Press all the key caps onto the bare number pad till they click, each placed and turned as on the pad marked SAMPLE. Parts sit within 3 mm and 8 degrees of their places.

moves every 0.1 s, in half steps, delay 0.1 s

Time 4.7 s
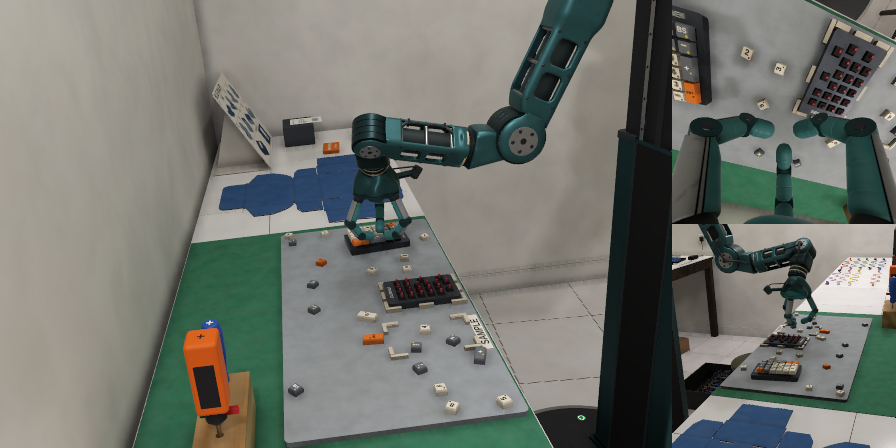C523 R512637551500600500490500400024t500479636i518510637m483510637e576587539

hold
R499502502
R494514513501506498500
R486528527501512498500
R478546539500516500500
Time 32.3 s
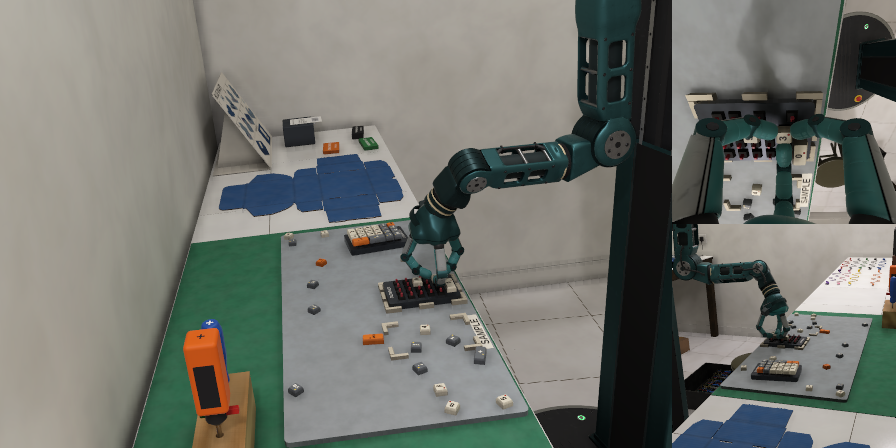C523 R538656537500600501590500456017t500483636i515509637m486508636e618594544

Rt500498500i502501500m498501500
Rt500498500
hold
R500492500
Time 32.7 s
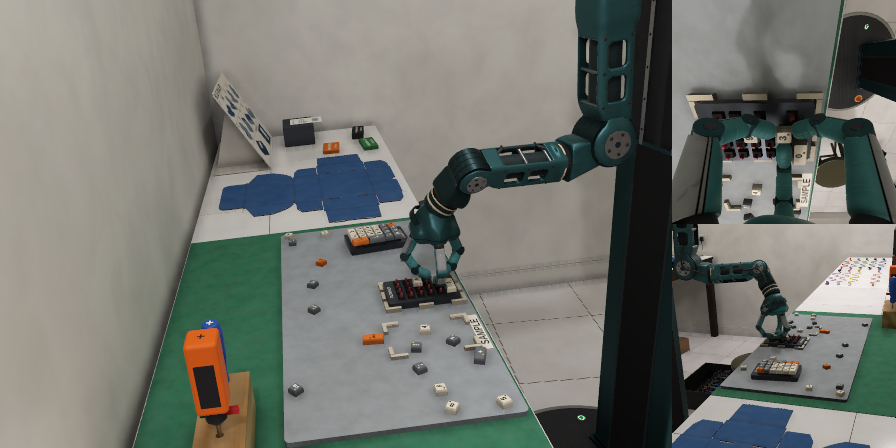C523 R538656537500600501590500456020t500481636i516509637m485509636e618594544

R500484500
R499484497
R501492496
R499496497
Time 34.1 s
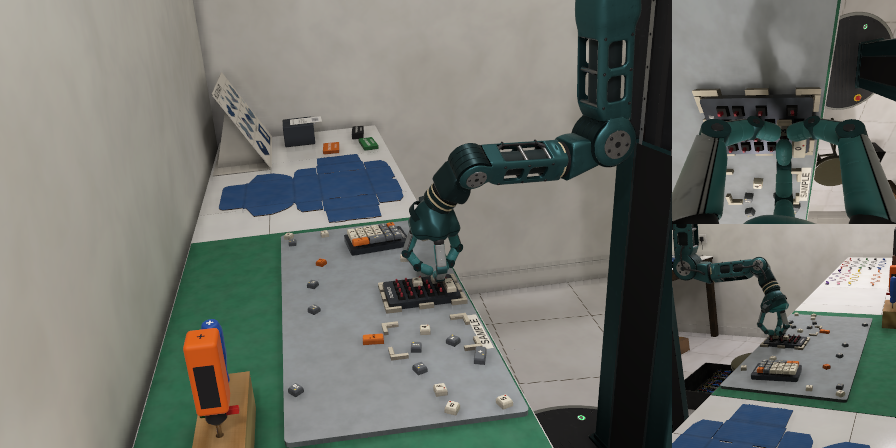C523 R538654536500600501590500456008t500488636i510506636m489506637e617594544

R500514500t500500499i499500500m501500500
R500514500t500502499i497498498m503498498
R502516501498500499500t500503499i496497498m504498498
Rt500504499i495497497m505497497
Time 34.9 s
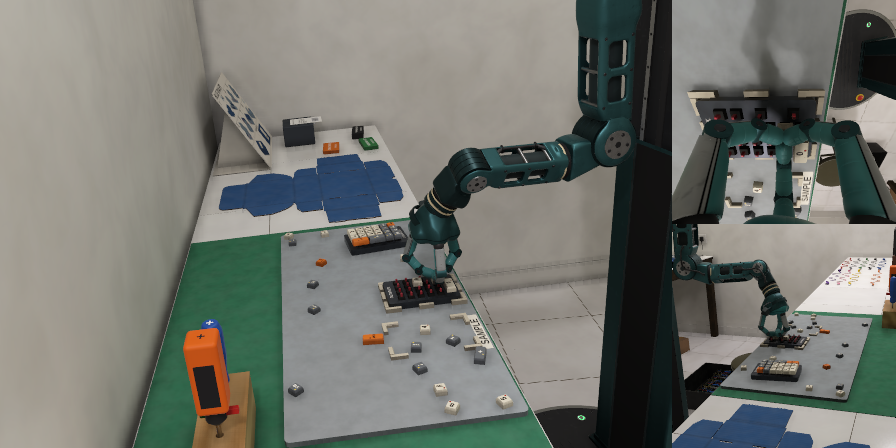C523 R537656536499600500590500456000t500491633i506504633m493504633e617594544

R500500489503514499500
R495488473503526499500
R482476441501542498500t500498500i501500500m500500499
R474468410498556499500t500493501i507504501m494503501
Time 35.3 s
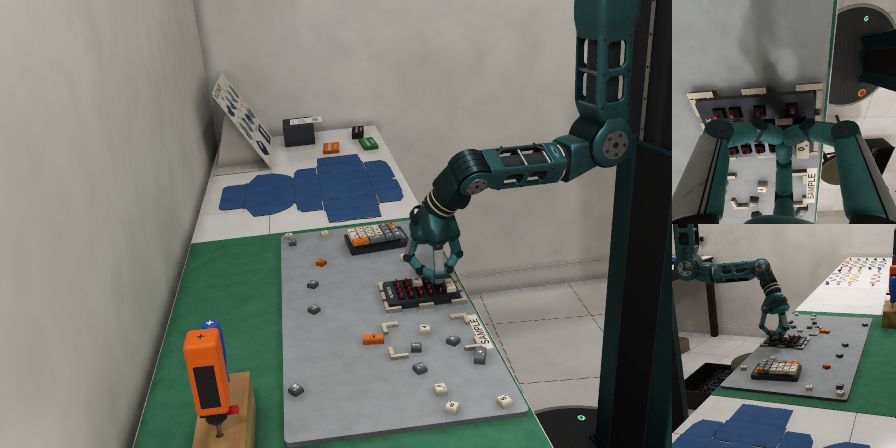C523 R537655534500600501586501448000t500491634i506504634m493504634e615594544

R468468385498568499500t500489503i511506503m490506502
R464472371498576499500t500490502i510506503m490506502
R461476364498578499500t500494501
R460480365499574497500m497502501
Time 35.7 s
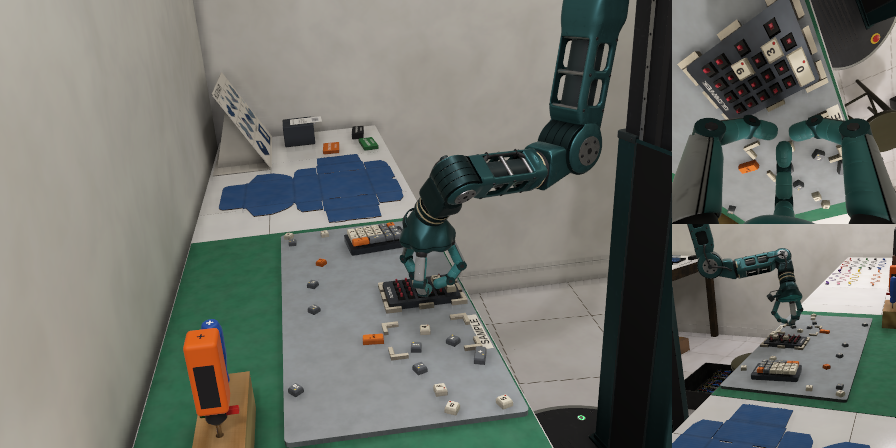C523 R531649512499600500554500416019t500481636i515509636m485509636e596593533

R462484372499566497500
R463486381499558497500
R472492404498554499500
R481498432498552499500
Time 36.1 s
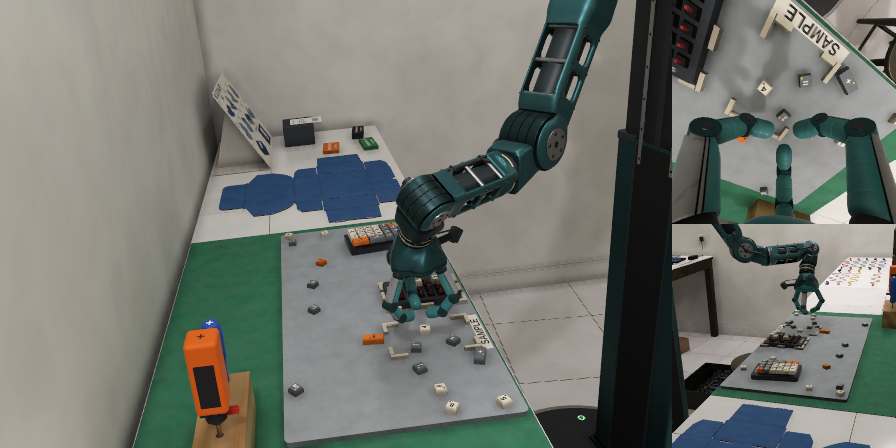C523 R523646485500600500508500400025t500479636i517510637m482510636e574580511

R492502461501544498500
R496502482501532498500
R499502496500520500500
R500502500
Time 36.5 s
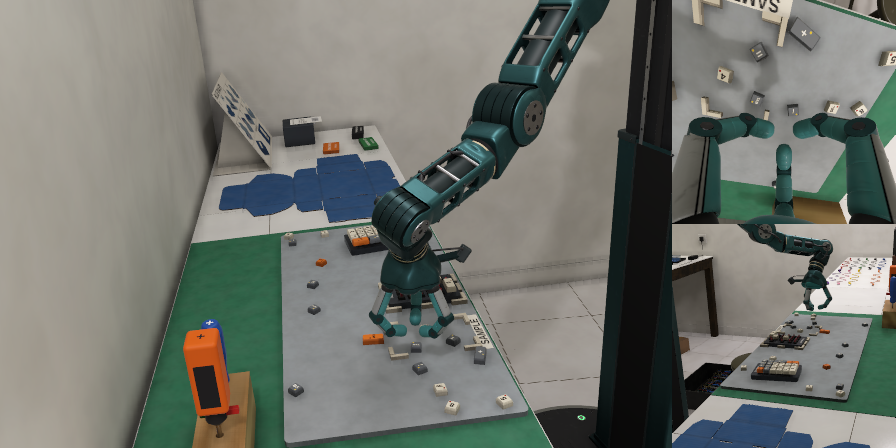C523 R521646475500600500477500403025t500479636i517510637m482510636e563566499

hold
R500502500500500500500
hold
R500500500
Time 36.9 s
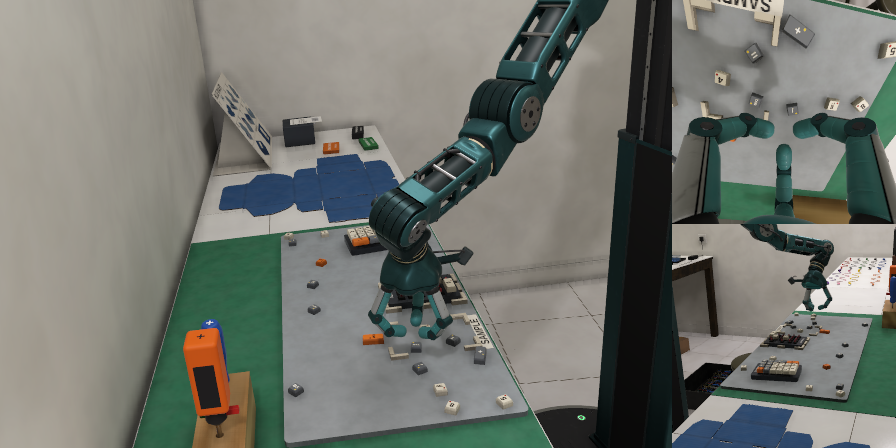C523 R520646475500600500473500404025t500479636i517510637m482510636e562565499

hold
hold
R512496489500486500500
R526492475500468500500
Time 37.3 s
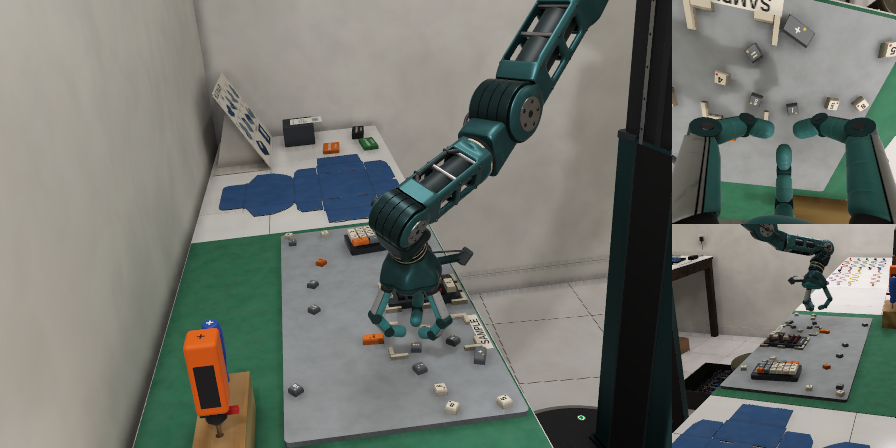C523 R520646475500600500473500404025t500479636i517510637m482510636e562565499

R547494455500444500500
R567500436500426500500
R582508423500410500500
R588514418500402500500
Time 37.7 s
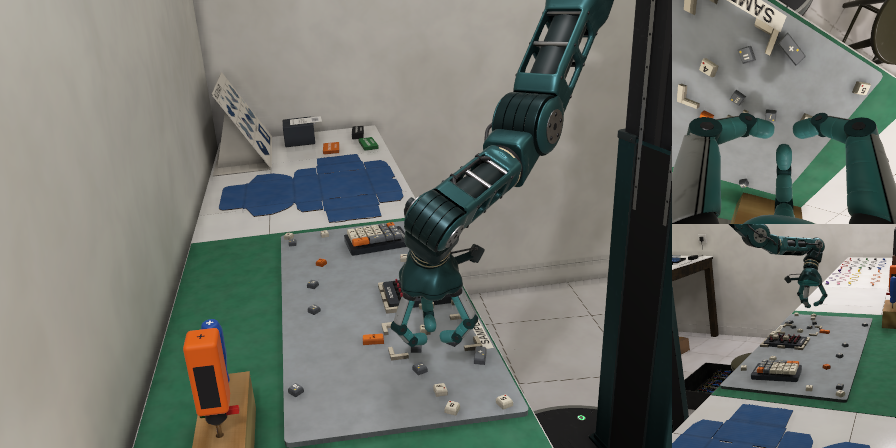C523 R529645467500600500509500400025t500479636i517510637m482510636e573571498

R582520423500408500500
R569522435500422500500
R548524453500444500500
R531524473498464499500
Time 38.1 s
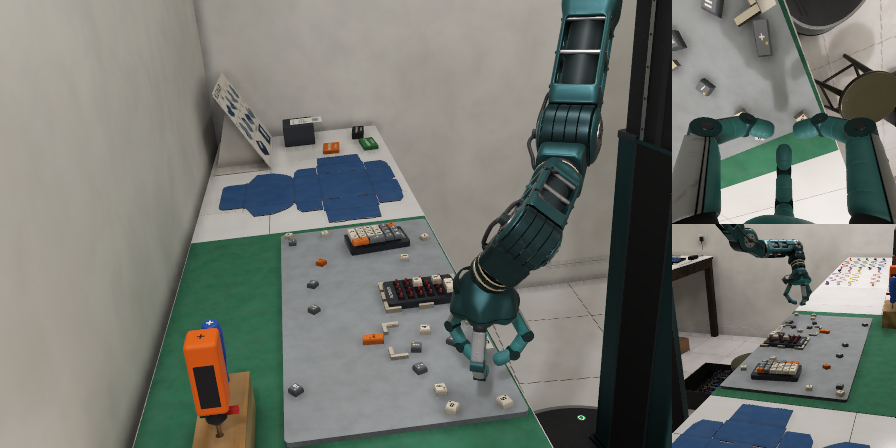C523 R546649451500600500567500426025t500479636i517510637m482510636e587576495

R513516486498480499500
R503508497
R500502500
R500502500
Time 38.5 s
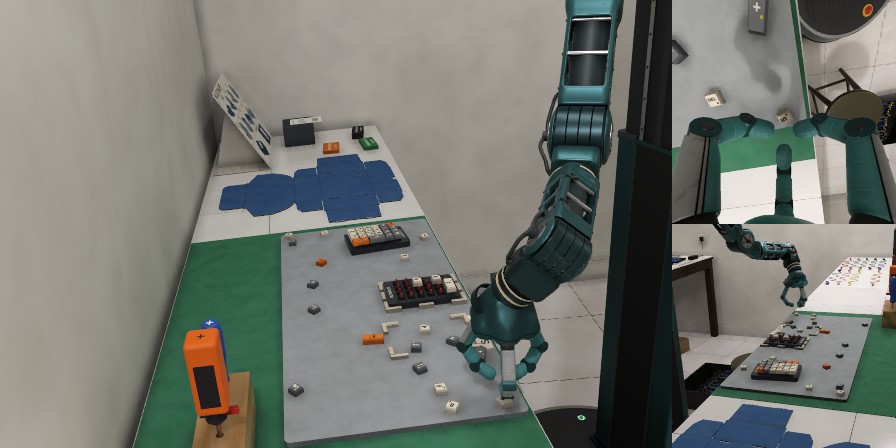C523 R550652447500600500580500440025t500479636i517510637m482510636e589576494

hold
hold
hold
R500520500
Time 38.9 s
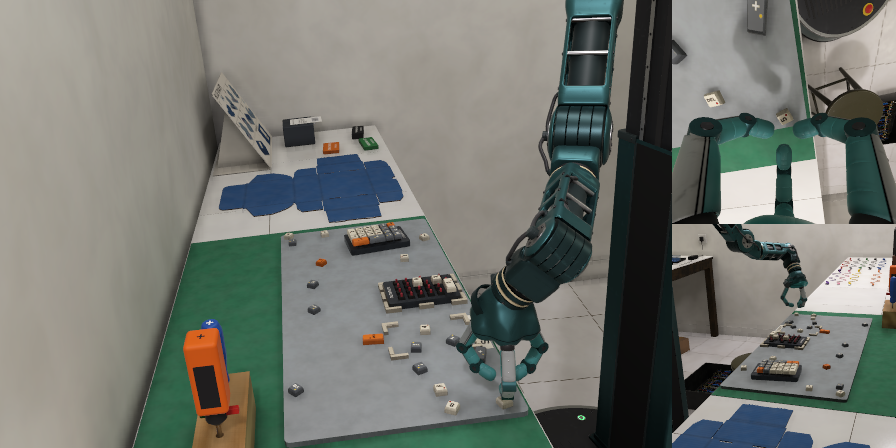C523 R550652447500600500579500439025t500479636i517510637m482510636e589576494

R499540502500502500500
R499542502500504500500
R500532500
R500522500
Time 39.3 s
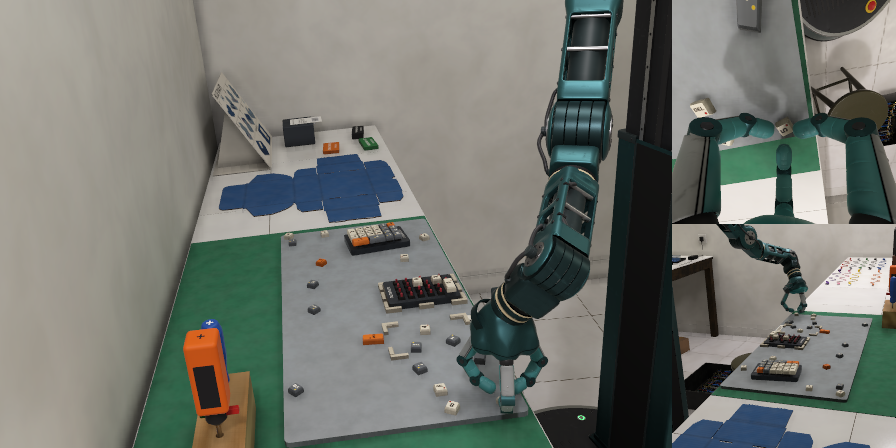C523 R550659447500600500578500438025t500479636i517510637m482510636e588573491

R500512500
hold
R500500500
hold
Rt500506500i496497500m504497500
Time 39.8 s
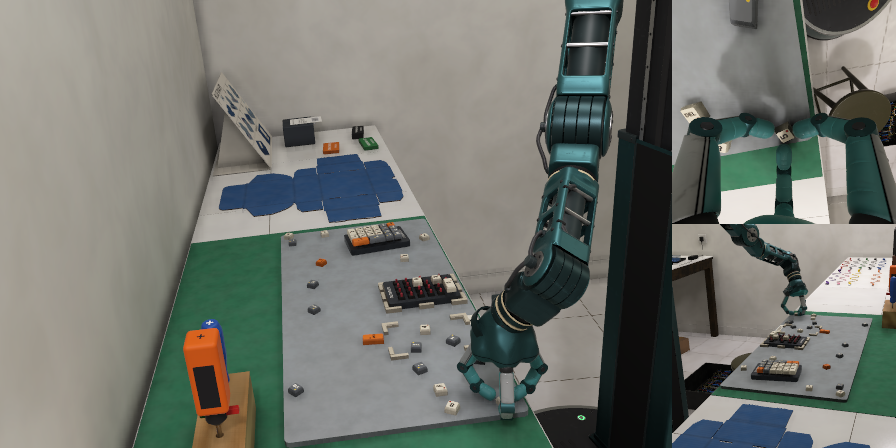C523 R550662447500600500578500438025t500479636i517510637m482510636e587571488

hold
Ri496497500m504497500
Rt500499500
Rt500501499i497498498m503498498
Rt500503497i495497496m505497496
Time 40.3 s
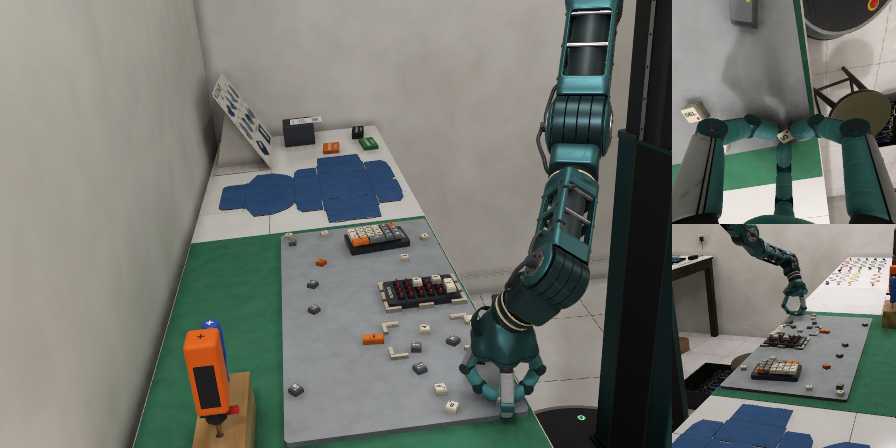C523 R550662447500600500578500438017t500483637i514508637m485509637e587571488

Rt500503498
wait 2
R499494502t500503498
R498486506
R495476521
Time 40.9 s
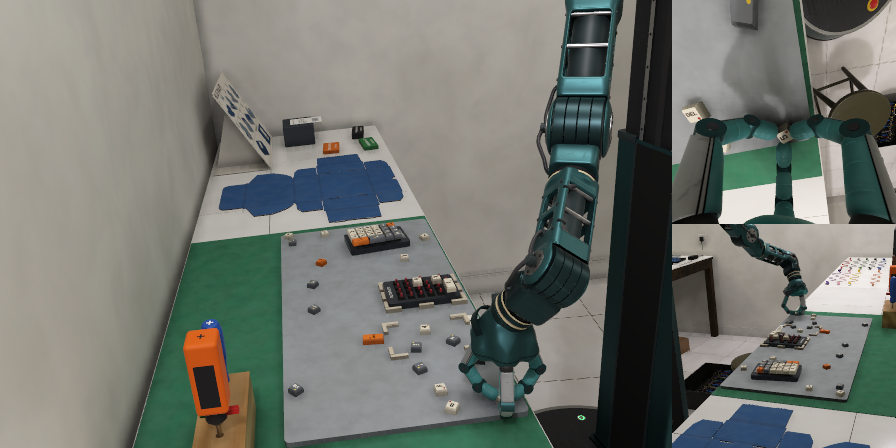C523 R550661447500600500578500438017t500483636i514508637m485509637e587572489

R491468544500504500500
R486464576500508500500
R480464601500510500500t500504498i494497496m506496496
R475470620500512500500t500505497i493496495m507496495
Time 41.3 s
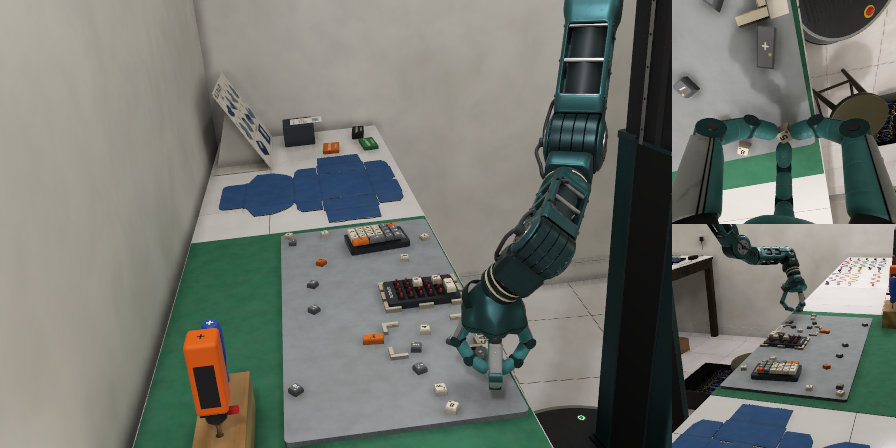C523 R548654458500600500576500435017t500483636i514508637m485509637e590581502

R473476626500512500500
R474482629500512500500
R474486629503512499500
R474490629503514499500
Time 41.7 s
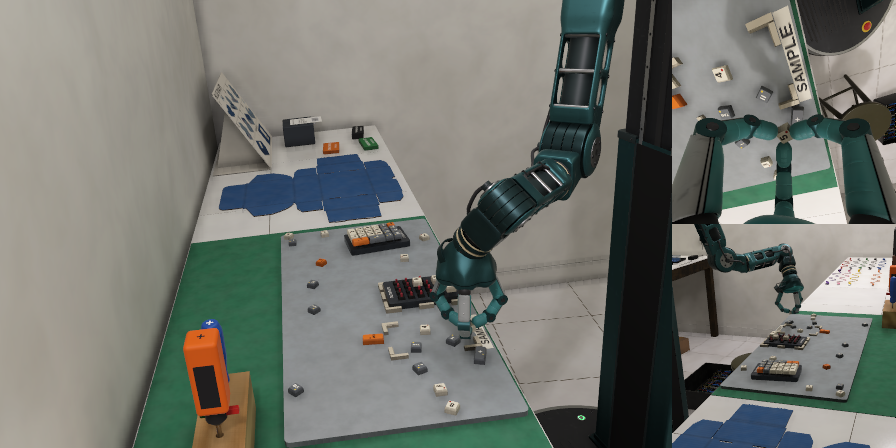C523 R542649484500600499570499429017t500483636i514508636m485509637e595590522

R474494629502514501500
R474496629501516503500
R475498627502516501500
R477502615504514501500
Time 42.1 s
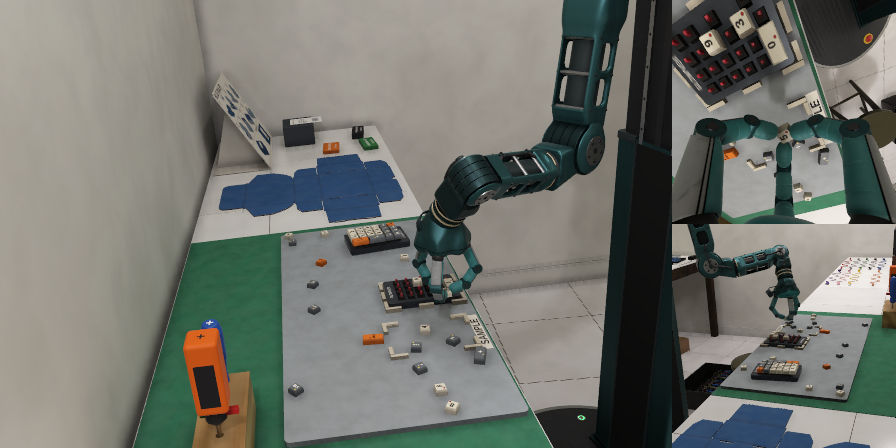C523 R537648511500600499562499422017t500483636i514508636m485509637e601593535

R480508599504512501500
R486510571
R489510545
R494508523499500502500
